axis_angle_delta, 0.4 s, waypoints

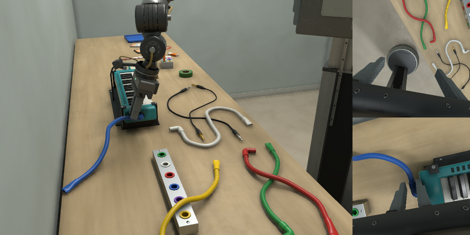R 553 -524 72, 23 -24 -94, -70 -71 1, 21. L 456 -43 363, 0 0 -100, 0 -100 0, 110. Camera 1294 89 512, -76 -48 -43, -52 85 -2

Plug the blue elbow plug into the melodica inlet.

right position: -1.1 1.2 4.3; rotation: -0.98 0.19 -0.04 0.4
left position: -0.1 0.1 0.0; rotation: -0.75 -0.67 -0.02 0.1
